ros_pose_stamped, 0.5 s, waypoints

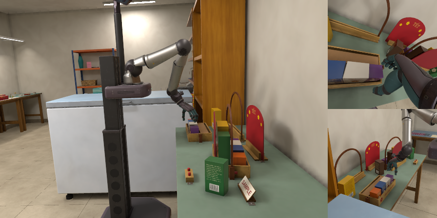R 418 108 152, 4 12 -99, 91 -41 -1, 77, tips 15 1 124, 21 93 125, 4 93 125, -13 94 122, -27 91 108. Base. Camera 386 -1546 523, -9 98 -17, 100 8 -5
pose: {position: {x: 0.4176, y: 0.1081, z: 0.1521}, orientation: {x: -0.837, y: -0.543, z: -0.051, w: 0.037}}
gripper: {position: 0.0774}
thumb: {thumb_x: 0.0150, thumb_y: 0.0006, thumb_z: 0.1244}
index: {index_x: 0.0211, index_y: 0.0927, index_z: 0.1252}
middle: {middle_x: 0.0036, middle_y: 0.0932, middle_z: 0.1250}
ring: {ring_x: -0.0129, ring_y: 0.0940, ring_z: 0.1217}
little: {little_x: -0.0267, little_y: 0.0911, little_z: 0.1084}
base: {forward: 0.0000, left: 0.0000, turn_left: 0.000}

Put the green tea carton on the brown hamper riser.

pose: {position: {x: 0.4053, y: -0.0902, z: 0.1590}, orientation: {x: -0.938, y: -0.319, z: -0.126, w: 0.047}}
gripper: {position: 0.0777}
thumb: {thumb_x: 0.0150, thumb_y: 0.0003, thumb_z: 0.1243}
index: {index_x: 0.0210, index_y: 0.0929, index_z: 0.1251}
middle: {middle_x: 0.0036, middle_y: 0.0934, middle_z: 0.1250}
ring: {ring_x: -0.0128, ring_y: 0.0942, ring_z: 0.1217}
little: {little_x: -0.0276, little_y: 0.0946, little_z: 0.1068}
base: {forward: 0.0000, left: 0.0001, turn_left: 0.000}
